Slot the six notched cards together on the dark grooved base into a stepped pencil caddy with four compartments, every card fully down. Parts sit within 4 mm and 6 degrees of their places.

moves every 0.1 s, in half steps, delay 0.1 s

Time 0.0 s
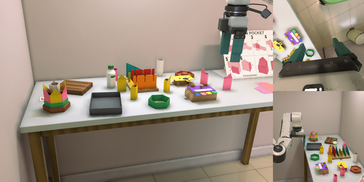C523 R577555453500600500500500400094e654530436

hold
R500494500
R500480500e500480500
R500462500e500462500
R500452500e500452500
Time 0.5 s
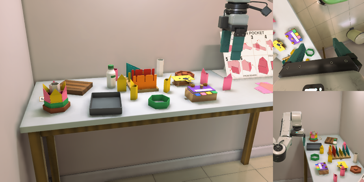C523 R577552453500600500500500400094e654528436

R500450500e500452502
R500454500e500456500
R502466500e502464496
hold
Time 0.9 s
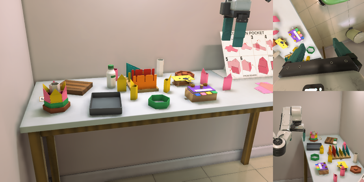C523 R577542453500600500500500400094e654518436

R500496500
hold
hold
hold
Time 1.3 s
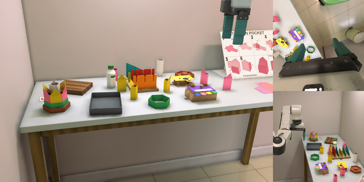C523 R577541453500600500500500400094e654516436

hold
B503501496
B508502490
B514503483
B520505477
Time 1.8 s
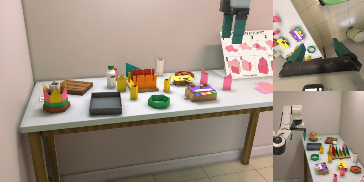C523 R576541455500600500498500400094e654516436

B525506470
B530507464
B534507459
B538508454
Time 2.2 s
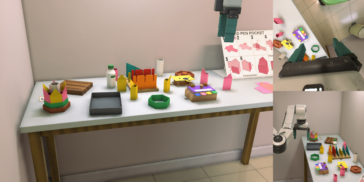C523 R574541462500600500489500401094e649516436

B542509450
B544510447
B546510445
B547509444
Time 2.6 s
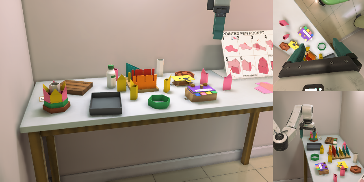C523 R571541475500600500473500404094e642516437

B548509444
B547510444
B546510445
B544509447
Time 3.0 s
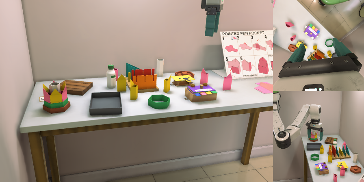C523 R570541489500600500457500410094e633516439

B541508450
B538508455
B534508459
B530507464
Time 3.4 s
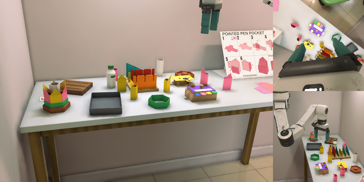C523 R571541501500600500445500417094e627516443

B524506470
B519504477
B514503484
B508502491
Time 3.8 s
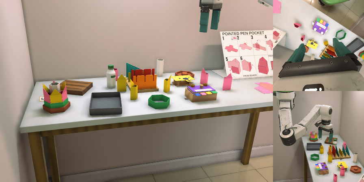C523 R573541508500600500438500422094e623516445

hold
hold
hold
hold
R490502505500496500500
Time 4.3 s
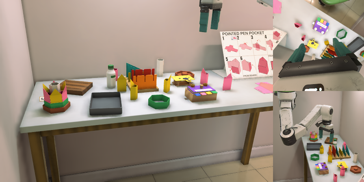C523 R573541509500600500437500422094e622516446

R479508510500492500500
R461516519500484500500
R444520528500476500500
R429526536500470500500
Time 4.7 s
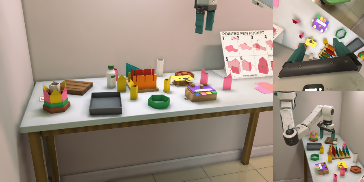C523 R567544511500600500444500417094e621516450

R419530540500466500500
R413532541500464500500
R413532543500462500500
R413532543500462502500e450512574
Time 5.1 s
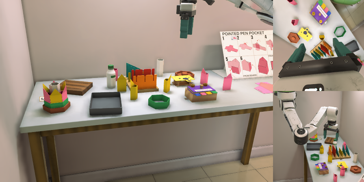C523 R550550520501600499466500406094e614517466

R415532543502464502500
R413532541502464502500
R413532543502464500500e433522563
R415532543500464500500e424532558
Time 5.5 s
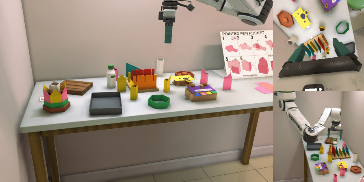C523 R532557529500600500492500400094e603519481

R417532541500464500500e428522554
R425528538500468500500
R434524533502472502500
R454516524502480502500
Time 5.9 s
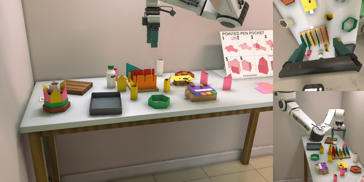C523 R515563537500600499516499401094e589523493

R473510514502488500500
R488504507e486506505
R496500502e490518495
R498500500500500502500e489522493
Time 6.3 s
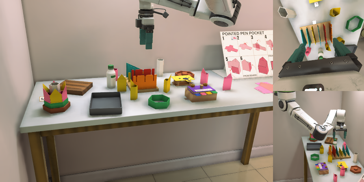C523 R510565540500600500524500403094e583522497

R498500500e491520493
Re494512496
hold
hold
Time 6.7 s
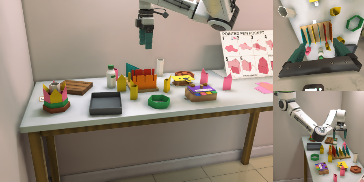C523 R510565540500600500524500403094e581526496

R496508504500500500460
R489520511500500500460
R479540520500500500460
R476558528
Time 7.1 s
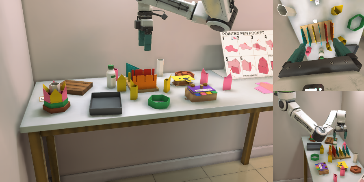C523 R508568542500600500524500403094e580526496

R476576528500500500460
R480586522500500500460
R487586511500500500460
R494578504502500500460
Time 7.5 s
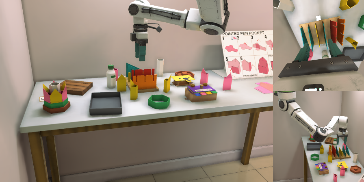C523 R504584547500600499524499403059e574530497

R498556502502500500462
R500534502
R500516500
hold
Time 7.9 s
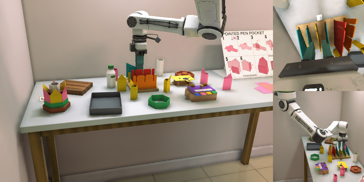C523 R503595547500600500524499403023e572534495

R500500500
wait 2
R500508500
R500516500
R500530498
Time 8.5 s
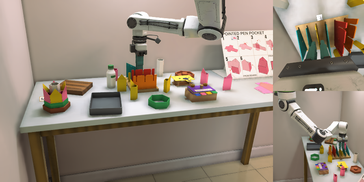C523 R504596547500600500524500403016e571535495

R500536500
R502534500
R500522500
R500512500
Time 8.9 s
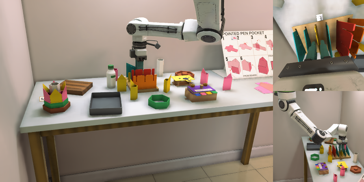C523 R503603547500600500524500403016e570537494

hold
hold
R502498498500500500484
hold
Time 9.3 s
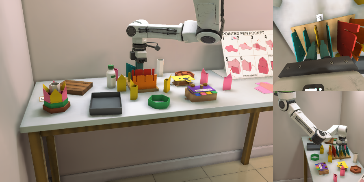C523 R503604547500600500524500403016e570537494

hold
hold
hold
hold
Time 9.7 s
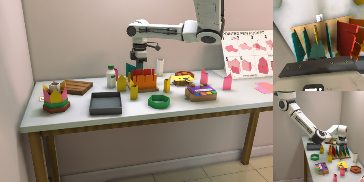C523 R504604547500600500524500403002e570537493

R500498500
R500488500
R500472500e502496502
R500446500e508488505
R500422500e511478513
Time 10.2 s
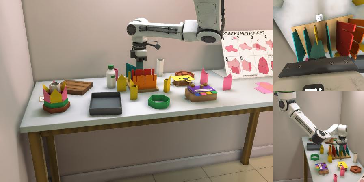C523 R504601547500600500524500403002e570537494

R498400500
R494390498
R477394492500504500500
R457404483500508500500
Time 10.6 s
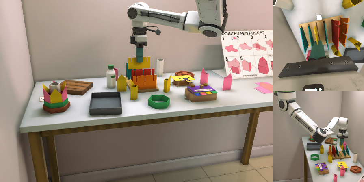C523 R503582547500600500524500403001e573531497

R430430473498512500500
R409458465498514500500
R397482460500516500500
R394494458500518500500
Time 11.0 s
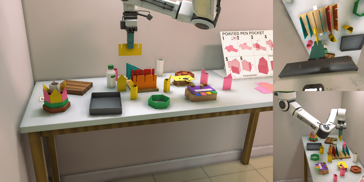C523 R490567542500600500516500401001e565526504

R394500458500518500500e415510513
R394502458500518500500e410510509
R392500456500518500500e410504507
R394498458500518502500e410498505
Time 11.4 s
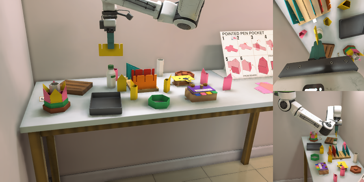C523 R468567533501600500504500400001e547527507

R394498458500518502500e408496501
R394500458500518502500e405494495
R392504458502518500500
R397510460502518500500
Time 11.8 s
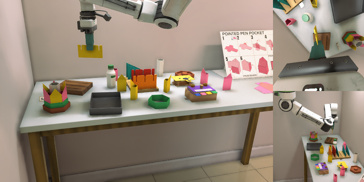C523 R448567526500600499492499400001e528526508

R409536465500514500500
R428564471500512502500
R456590481
R481600491
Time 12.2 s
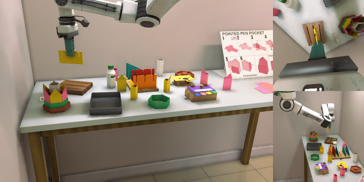C523 R426574517501600500479500402001e510525504

R496590498
R502572500
R502548502
R502530500500502500500
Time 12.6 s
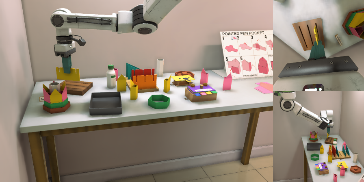C523 R424592516500600500479500402001e508531499

R500514500e499512492
R500506500500500500500
hold
hold
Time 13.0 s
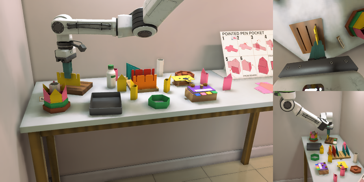C523 R424597516500600500478500402001e507533498

hold
R502500500
R502504500
R504508500
R504512498
R504512500
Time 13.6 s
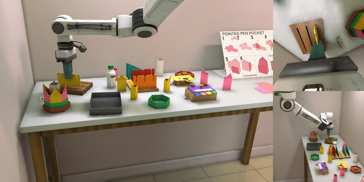C523 R424597516500600500478500402001e508534498

R502510500
R500510500
R500510500
R500510500
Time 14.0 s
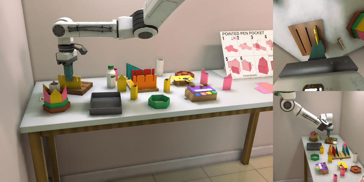C523 R424600516500600500478500402001e508534497

R500512500
R502512500
R502512500
R502512500
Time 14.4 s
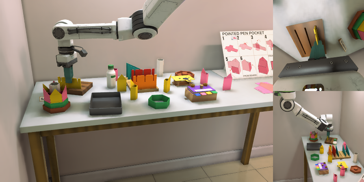C523 R424602516500600500478500402001e507535496

hold
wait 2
R500504500500500500515
hold
hold
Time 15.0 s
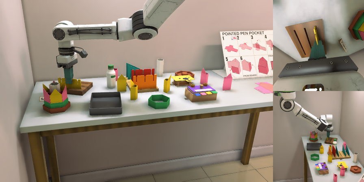C523 R424603516500600500478500402001e507535496

hold
hold
hold
R502496500
R502486500
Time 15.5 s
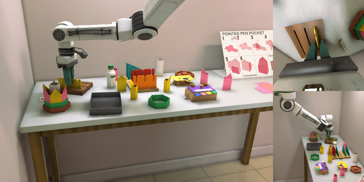C523 R424604516500600500478500402016e507535496

R500472500
R498446500
R502422500
R510402501500498500500
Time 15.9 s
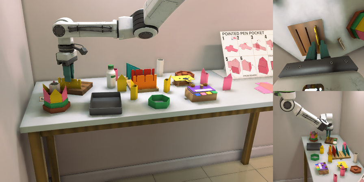C523 R424598516500600500478500402016e508534498

R522400502500496500500e524476524
R554420504500492500500
R587448503500486498500
R607476506498484498500
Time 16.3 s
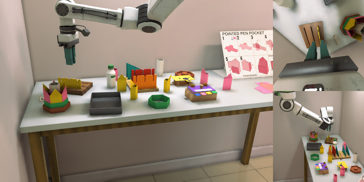C523 R430579516499600500481500402016e515529503

R611494506498482500500
R615502507498482500500
R617502507500482498500
R617502505500482498500
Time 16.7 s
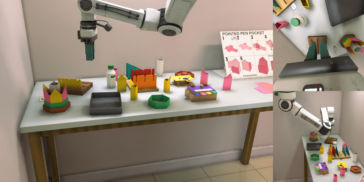C523 R452576518499600500493500400016e536533504

R615502505500482498500e602516474
R615500507498482498500
R615500507498482500500
R617502507500482500500
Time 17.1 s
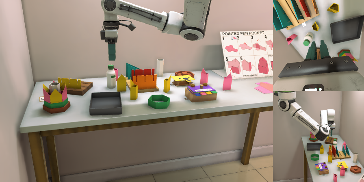C523 R476575519500600500506500400016e558536499

R615504505500482498500
R607516506500482498500
R597530507500484498500
R571552505500488500500
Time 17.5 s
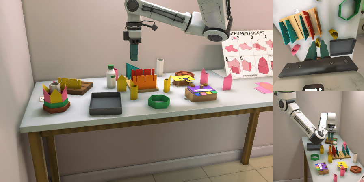C523 R499577520500600500519500402016e578535490

R542566501498494500500
R518558501
R508536501
R500516500
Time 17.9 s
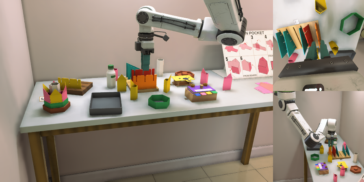C523 R510588521500600499524499403016e586537483

R500506498
hold
R500500500
hold
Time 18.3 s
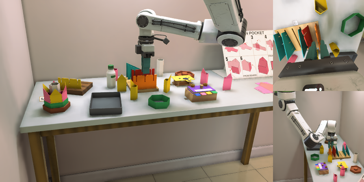C523 R510591521500600500524500403016e586538482

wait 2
R500508500
R500516500
R500530500500498500500
R498536500
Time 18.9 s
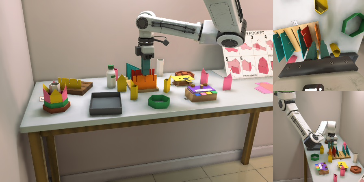C523 R510593521500600500524500403016e586538482

R500534500
R500522500502500500500
R500512500
hold
